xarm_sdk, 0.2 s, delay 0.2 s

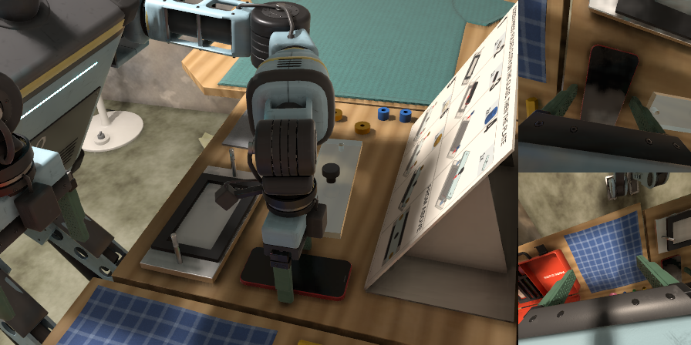R 359 -261 192, 0 0 -100, 0 100 0, 110. L 543 -16 17, 0 0 -100, -13 99 0, 94. Camera 799 -549 635, -39 70 -60, 90 42 -9
right.set_servo_cartesian([358.9, -261.1, 192.3, -180.0, 0.0, 180.0])
right.set_gripper_position(850)
left.set_servo_cartesian([542.6, -15.8, 17.1, 179.9, -0.2, -172.3])
left.set_gripper_position(726)

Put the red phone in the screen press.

right.set_servo_cartesian([358.8, -261.1, 192.3, -180.0, 0.0, 180.0])
left.set_servo_cartesian([542.0, -15.9, 13.8, 179.9, -0.2, -172.3])
left.set_gripper_position(680)
